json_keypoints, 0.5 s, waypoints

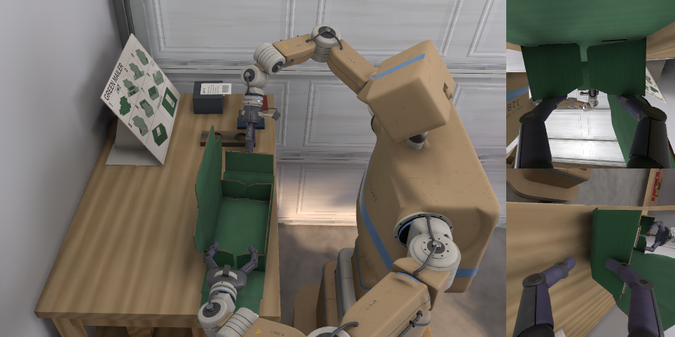R 440 -207 922, 3 64 -76, 3 76 64, 46, tips 0 -32 146, 0 31 147. L 453 134 897, -4 -98 -21, 100 -5 2, 74, tips 0 46 146, 0 -45 147. Base. Camera 362 853 1825, 5 -74 -67, -100 -7 1
{"right": {"points": [436.2, -284.7, 1014.2, 438.7, -232.7, 901.1, 440.5, -182.1, 943.8], "thumb": [0.0, -31.6, 145.9], "index": [0.0, 31.2, 146.6]}, "left": {"points": [458.4, 251.3, 922.5, 500.2, 131.8, 898.3, 406.3, 136.3, 896.5], "thumb": [0.0, 45.8, 146.3], "index": [0.0, -44.8, 146.5]}, "base": [0.0, 0.0, 0.000]}

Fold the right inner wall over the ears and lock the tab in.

{"right": {"points": [440.7, -163.0, 1028.6, 450.6, -140.8, 906.5, 450.8, -80.8, 935.7], "thumb": [0.0, -31.8, 146.2], "index": [0.0, 31.8, 146.9]}, "left": {"points": [457.8, 251.3, 918.1, 497.7, 131.8, 894.1, 407.8, 136.1, 892.3], "thumb": [0.0, 44.0, 145.4], "index": [0.0, -42.5, 147.3]}, "base": [0.3, 0.1, 0.000]}
